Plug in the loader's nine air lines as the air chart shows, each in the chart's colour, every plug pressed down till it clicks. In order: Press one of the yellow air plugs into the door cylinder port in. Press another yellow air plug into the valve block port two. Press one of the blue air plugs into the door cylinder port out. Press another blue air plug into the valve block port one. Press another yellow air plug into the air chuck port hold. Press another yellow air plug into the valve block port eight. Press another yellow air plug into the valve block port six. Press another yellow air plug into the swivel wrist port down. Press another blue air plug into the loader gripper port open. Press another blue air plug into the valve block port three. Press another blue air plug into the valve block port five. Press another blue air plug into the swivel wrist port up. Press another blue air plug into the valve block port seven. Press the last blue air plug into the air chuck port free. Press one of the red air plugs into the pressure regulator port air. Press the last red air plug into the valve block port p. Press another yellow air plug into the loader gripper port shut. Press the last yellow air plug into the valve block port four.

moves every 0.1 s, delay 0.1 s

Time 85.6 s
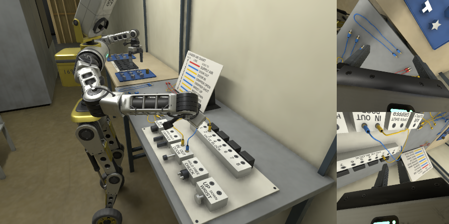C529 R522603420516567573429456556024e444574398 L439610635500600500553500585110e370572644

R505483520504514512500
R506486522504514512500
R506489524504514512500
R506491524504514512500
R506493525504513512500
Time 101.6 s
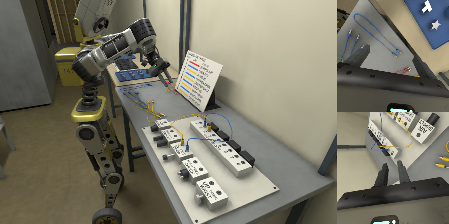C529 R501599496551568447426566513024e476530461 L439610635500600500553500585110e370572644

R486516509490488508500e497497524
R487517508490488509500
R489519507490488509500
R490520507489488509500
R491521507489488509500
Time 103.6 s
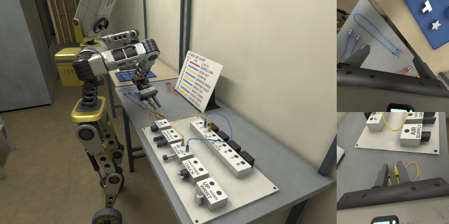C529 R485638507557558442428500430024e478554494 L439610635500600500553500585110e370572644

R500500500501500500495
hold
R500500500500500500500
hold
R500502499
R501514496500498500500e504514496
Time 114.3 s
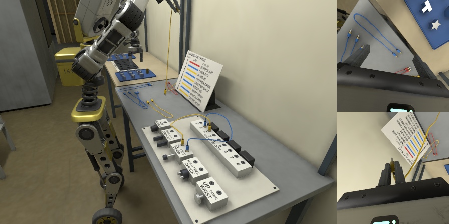C529 R515514527558577527418555517011e465516458 L439610635500600500553500585110e370572644

R545504473
R545505472
R544506472
R543508473
R543510474
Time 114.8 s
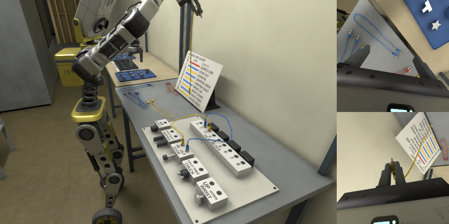C529 R542517510558577528418555517011e470522459 L439610635500600500553500585110e370572644

R540514475
R536517477
R532524480501501500500
R527533482502501502500
R519538486503501503500
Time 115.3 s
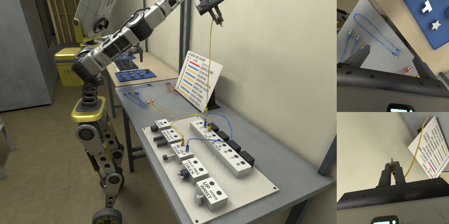C529 R560526498558577528418555518011e473526465 L439610635500600500553500585110e370572644

R508538492504501502500e512524460
R500538496504500502500e508524457
R497543496504500504500e505526463
R497549495504501505500
R496552492504501505500
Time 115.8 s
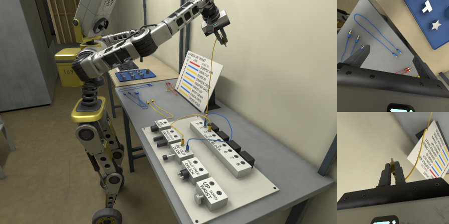C529 R565547493554578532416549522011e478539448 L439610635500600500553500585110e370572644

R494551489504500504500
R492548483504500504500
R490545478504501504500
R487537469504501505500e487519467
R484529461504501505500e480514464
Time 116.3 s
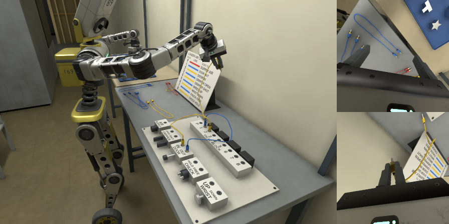C529 R561575485549579537413541527011e476556430 L439610635500600500553500585110e370572644

R483521456504501504500
R482517454504500505500
R483511453504500505500
R482510452503501505500
R482508451503501505500
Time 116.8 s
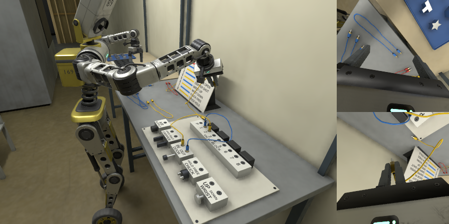C529 R552586461542580542410531531011e465563413 L439610635500600500553500585110e370572644

R482507451503501505500
R482508452503501505500
R483509452503501505500e482501487
R483513453503501505500e482501488
R482516454504501504500e484502489
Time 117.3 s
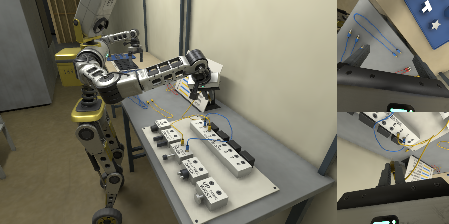C529 R542591435536581546408521534011e453565403 L439610635500600500553500585110e370572644

R482522456503501505500
R483526458503501505500
R485532463503501505500
R486538468503501505500
R487542472502501505500
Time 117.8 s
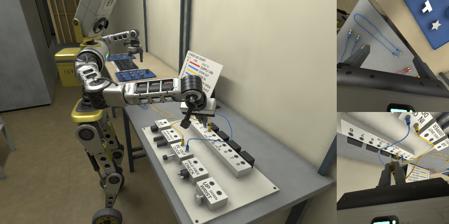C529 R533604411529581551408510537011e447568398 L439610635500600500553500585110e370572644

R489544476502501505500
R491541482502501504500
R494536488502501503500
R497528493
R499521497500500501500
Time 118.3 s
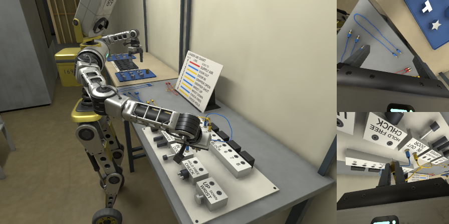C529 R527626400524580555408501539011e449575400 L439610635500600500553500585110e370572644

R500512500
hold
R500500500
hold
R500500500
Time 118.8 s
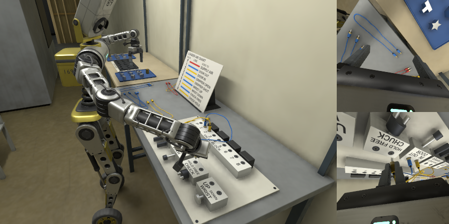C529 R527632399523580555408500539011e451577402 L439610635500600500553500585110e370572644

R500506500
R500513500
R500515500
R500513500
R500508500
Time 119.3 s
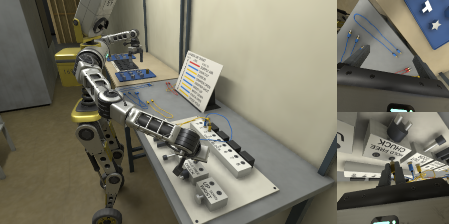C529 R527637399524580556408500539011e452580403 L439610635500600500553500585110e370572644

hold
hold
hold
R500506499
R500510499
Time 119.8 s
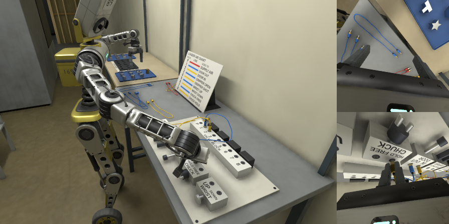C529 R527638399524580555408500539011e452580403 L439610635500600500553500585110e370572644

R500512499
R500514499
R500513499
hold
hold
R500505499
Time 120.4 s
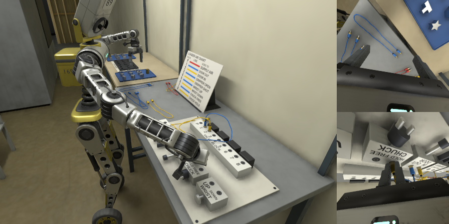C529 R527640399524579556408501539011e453581404 L439611635500600500553500585110e370572644

R500501499498500502515
R500500499
hold
hold
R499497499
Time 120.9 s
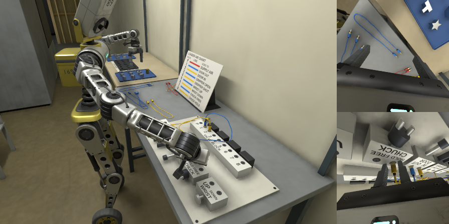C529 R527640399523580555408500539026e453581404 L439610635500600500553500585110e370572644

R497488494
R496476490500501500500
R496467492501506504500e493482492
R498463499503511507500
R501466504503514509500
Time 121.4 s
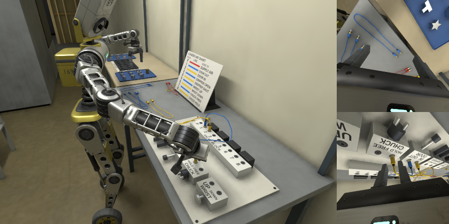C529 R525630396523581554410497542026e450576401 L439610635500600500553500585110e370572644

R502470506503515510503
R502472508504516510500
R502472509504516509495
R503473509504516509500
R504473510504516510500
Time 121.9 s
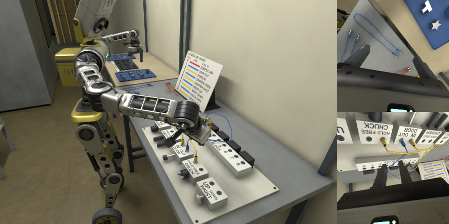C529 R526613399524581553427479566029e446570398 L439610635500600500553500585110e370572644

R504475514504516510500
R505477517504516509500
R506479519504516509500
R507482521504516509500
R507485524504516509500
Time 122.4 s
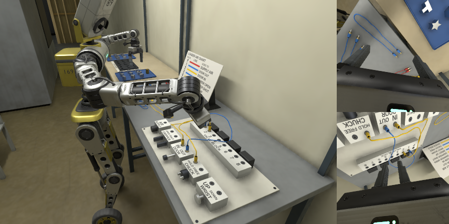C529 R529600407526582551456463582024e446567398 L439610635500600500553500585110e370572644

R507488525504516509500
R508490526505516509500
R509493527505516509500e505495504
R509495528504516509500
R508496528504516509500
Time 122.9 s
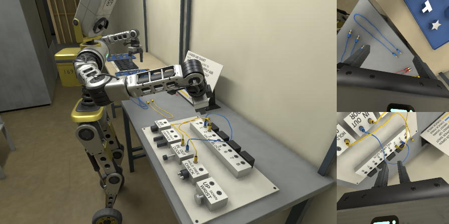C529 R533593421527583549489452587024e448565399 L439610635500600500553500585110e370572644

R508499528504516509500
R509500528505516508500
R508500528505516508500
R508501528504516509500
R509502528504516509500
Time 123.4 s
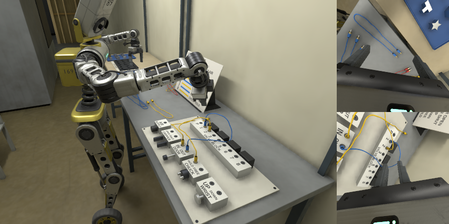C529 R538593437528583548524446581024e453564402 L439610635500600500553500585110e370572644

R509503528505516508500
R508504527505517508500e508496507
R508505527504517508500
R508505527504516508500
R508507527505516508500
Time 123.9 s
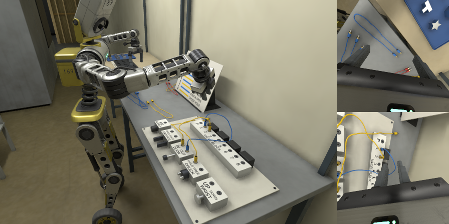C529 R542594452529584545556447564024e459563407 L439610635500600500553500585110e370572644

R508508527505517508500
R508508527504517508500
R508509526504516507500
R508511525505516507500
R508513525505517508500
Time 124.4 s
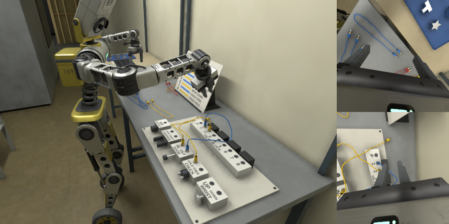C529 R547599467530585543579453538024e466563413 L439610635500600500553500585110e370572644

R508514524505517508500
R507516524505516507500
R506517522505516507500e508501512
R506519520505517507500
R506520519505517507500
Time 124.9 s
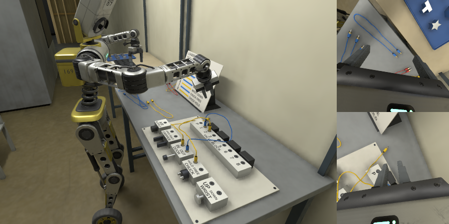C529 R551607480531585542593463507024e472564421 L439610635500600500553500585110e370572644

R505523517505516507500
R505525515505516507500
R505525514505517507500
R504525514505517507500
R503525513505517507500
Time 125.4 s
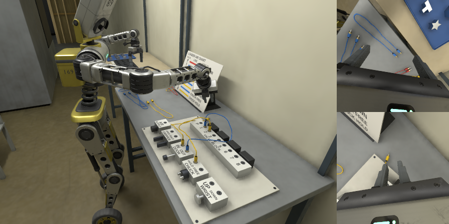C529 R554620489532586540594477474024e476569428 L439610635500600500553500585110e370572644

R503526512505517507500
R504526512505517507500
R504526512505516506500e504508513
R503525510504514505500e503508512
R502523507504512504500e503509510
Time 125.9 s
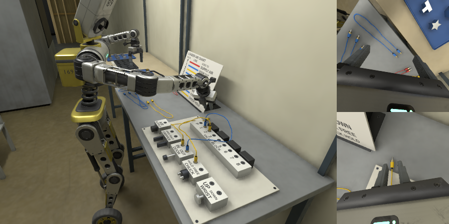C529 R556635497533586538581495441024e480575437 L439610635500600500553500585110e370572644

R501521504503508503500
R501518501501504502500
R500510501
R500503500
hold
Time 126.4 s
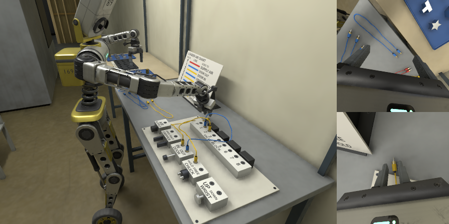C529 R557644498533587537574500433024e480579439 L439610635500600500553500585110e370572644

hold
R500505499500503500500
R499510500500505500500
R497514505501504500500e504491506
R498514504501504500500e508474513
R502511496499505500500e506475513
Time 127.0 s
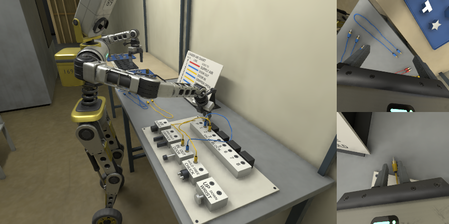C529 R556648499535587536571500430024e481578440 L439610635500600500553500585110e370572644

R503511493e503492509
R500510496500501500500
R499505500
R500502500500500500476
hold
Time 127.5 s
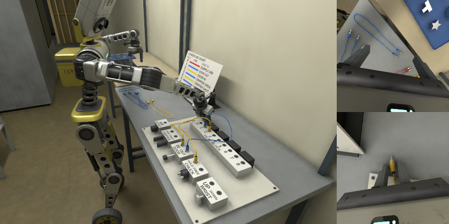C529 R557653498537586534568500426024e482572444 L439610635500600500553500585110e370572644

hold
hold
R500501500
R500494500
R500484500
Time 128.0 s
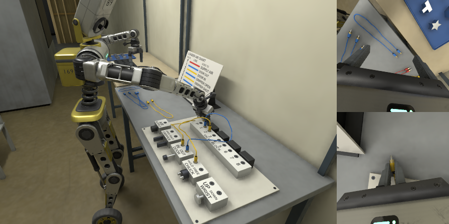C529 R557653498537586534567500426011e482572444 L439610635500600500553500585110e370572644

R498469499e500470497 Le500501500
R497463497e498459498
R498474497e498474498
hold
R500500500
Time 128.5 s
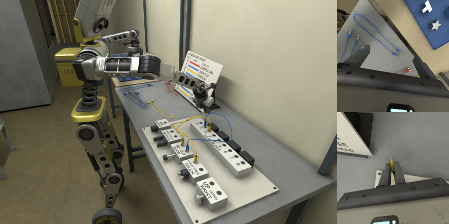C529 R556639497537586534568500426011e482559442 L439610635500600500553500585110e370573644

hold
hold
hold
R501491496497497498500
R502482491494494495500
R503477485492491493500
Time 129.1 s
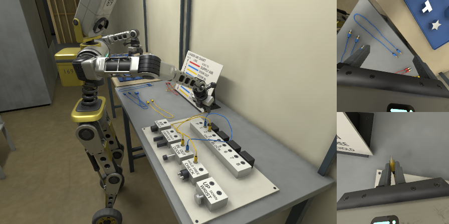C529 R556638496537587533569498428011e482558442 L439610635500600500553500585110e370572644

R503476481490489491500
R504475478489489491500
R504476478489489491500e491489484
R504477478488489492500e491498481
R505478478488489492500e491501481
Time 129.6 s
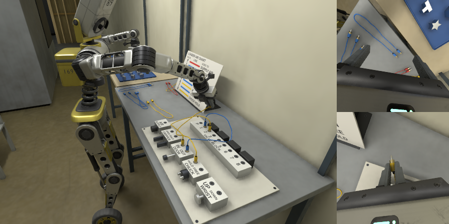C529 R558625486546585525579474445011e477550435 L439610635500600500553500585110e370572644

R505480475488489492500e491500482
R505482473488489492500e491502482
R506485472487489493500e490503483
R506487471487489493500
R506489470487490493500
